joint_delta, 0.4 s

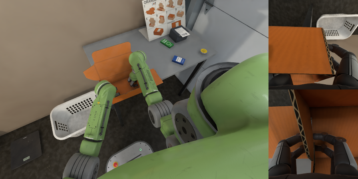R joints 9 -13 60 54 43 -123 -53, 499 -268 797, 4 -1 -100, 6 100 -1, 0, tips 19 -8 127, 18 5 126, -18 6 128, -18 -6 128. L joints -38 -15 54 65 18 -102 -25, 492 -52 815, 41 -2 -91, 6 100 0, 45, tips 18 28 130, 18 -33 131, -18 -26 131, -18 25 131. Torso joints 688. Base. Camera 88 -31 1518, 45 -24 -86, -47 -88 0

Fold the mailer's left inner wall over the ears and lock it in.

R501503485497493516491500t500513493i500482489m500478485r500522485 L506498500502501501493455t500479491i500532485m500529483r500470482 T499 B500500500
